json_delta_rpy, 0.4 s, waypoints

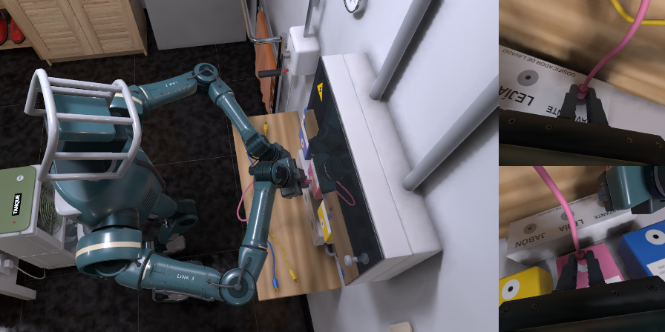R 585 -34 227, 60 15 -79, -2 99 17, 17. L 585 70 94, 60 -14 -79, 2 99 -16, 16. Base. Camera 336 -489 1289, 8 45 -89, 99 -15 1

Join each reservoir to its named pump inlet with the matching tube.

{"right": {"position": {"x": 9.1, "y": 0.6, "z": 0.8}, "rotation": {"roll": 0.1, "pitch": -1.2, "yaw": -0.6}, "grip": 0.00}, "left": {"position": {"x": 8.8, "y": 0.2, "z": 0.3}, "rotation": {"roll": -0.4, "pitch": -0.9, "yaw": 0.0}, "grip": 0.00}, "base": {"forward": 0.1, "left": 0.0, "turn_left": 0.0}}
